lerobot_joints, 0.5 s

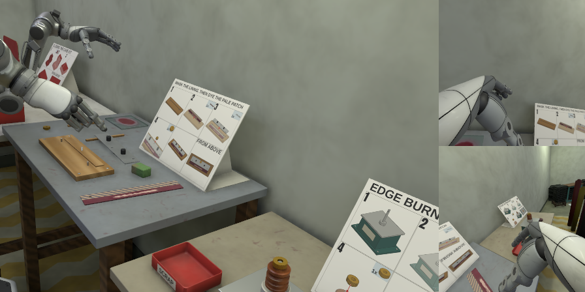R joints -26 57 49 134 -128 77 -90, 426 -509 260, 64 30 -70, 40 -92 -2, 53, tips 10 2 136, 16 96 137, 7 47 79, -11 44 70. L joints 33 16 -11 133 19 -83 71, 639 111 347, 41 -72 -56, -91 -31 -26, 104, tips 9 10 133, 25 -112 135, 7 -113 135, -11 -113 131. Torso joints 773. Camera 199 -1450 558, 51 79 -34, 86 -51 9
{"right_j1.pos": -25.6, "right_j2.pos": 56.7, "right_j3.pos": 49.3, "right_j4.pos": 133.8, "right_j5.pos": -128.1, "right_j6.pos": 76.8, "right_j7.pos": -90.0, "right_grip.pos": 51, "right_thumb_x.pos": 10.5, "right_thumb_y.pos": 2.1, "right_thumb_z.pos": 135.7, "right_index_x.pos": 16.5, "right_index_y.pos": 96.2, "right_index_z.pos": 137.1, "right_middle_x.pos": 6.6, "right_middle_y.pos": 47.1, "right_middle_z.pos": 78.8, "right_ring_x.pos": -10.8, "right_ring_y.pos": 43.5, "right_ring_z.pos": 70.2, "left_j1.pos": 32.9, "left_j2.pos": 16.2, "left_j3.pos": -10.6, "left_j4.pos": 132.5, "left_j5.pos": 18.9, "left_j6.pos": -83.4, "left_j7.pos": 71.2, "left_grip.pos": 100, "left_thumb_x.pos": 8.8, "left_thumb_y.pos": 9.9, "left_thumb_z.pos": 133.1, "left_index_x.pos": 24.9, "left_index_y.pos": -112.5, "left_index_z.pos": 134.8, "left_middle_x.pos": 6.5, "left_middle_y.pos": -112.5, "left_middle_z.pos": 135.3, "left_ring_x.pos": -11.3, "left_ring_y.pos": -113.2, "left_ring_z.pos": 131.3, "t1.pos": 772.9}

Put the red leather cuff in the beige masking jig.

{"right_j1.pos": 1.7, "right_j2.pos": 65.0, "right_j3.pos": 10.3, "right_j4.pos": 128.4, "right_j5.pos": -146.7, "right_j6.pos": 98.1, "right_j7.pos": -71.5, "right_grip.pos": 48, "right_thumb_x.pos": 11.0, "right_thumb_y.pos": 6.4, "right_thumb_z.pos": 134.2, "right_index_x.pos": 16.5, "right_index_y.pos": 95.2, "right_index_z.pos": 135.4, "right_middle_x.pos": 6.6, "right_middle_y.pos": 46.9, "right_middle_z.pos": 80.7, "right_ring_x.pos": -10.8, "right_ring_y.pos": 43.3, "right_ring_z.pos": 71.8, "left_j1.pos": 32.8, "left_j2.pos": 16.2, "left_j3.pos": -10.5, "left_j4.pos": 132.7, "left_j5.pos": 18.9, "left_j6.pos": -83.4, "left_j7.pos": 71.2, "left_grip.pos": 100, "left_thumb_x.pos": 8.8, "left_thumb_y.pos": 9.9, "left_thumb_z.pos": 133.1, "left_index_x.pos": 24.9, "left_index_y.pos": -112.5, "left_index_z.pos": 134.8, "left_middle_x.pos": 6.5, "left_middle_y.pos": -112.5, "left_middle_z.pos": 135.3, "left_ring_x.pos": -11.3, "left_ring_y.pos": -113.2, "left_ring_z.pos": 131.3, "t1.pos": 773.3}
